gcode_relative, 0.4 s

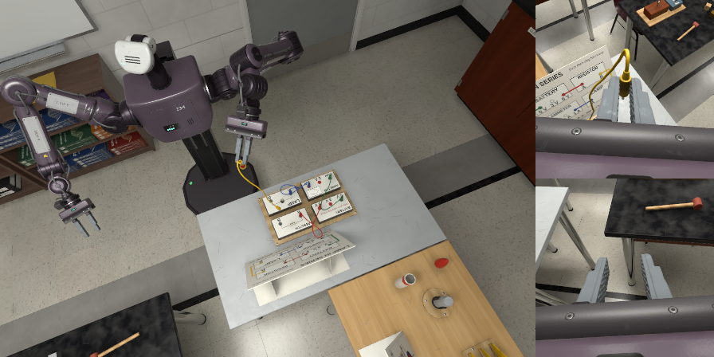R 419 -453 286, 79 20 -57, 24 -97 0, 36. L 514 191 624, 63 -43 -64, -57 -82 0, 11. Base. Camera 988 189 1437, -43 6 -90, 31 95 -8

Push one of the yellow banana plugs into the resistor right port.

T1 G91 G1 X0.0 Y0.1 Z0.0
T2 G91 G1 X-0.3 Y-0.1 Z0.1 A0.0 B0.0 C0.0 S0.0
M100 (base) -2.1 -79.7 2.2
